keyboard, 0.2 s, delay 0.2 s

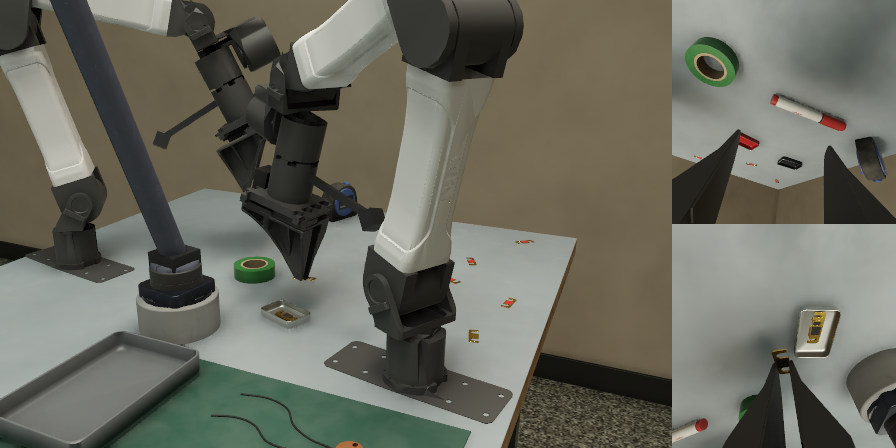R -44 318 787, -22 97 10, -51 -3 -86, 11. L -142 248 1004, 45 90 -2, 0 2 100, 75. Camera 1173, 0 31 95, 100 0 0

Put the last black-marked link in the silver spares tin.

R> a6 f5 s8 e5 l2 x3
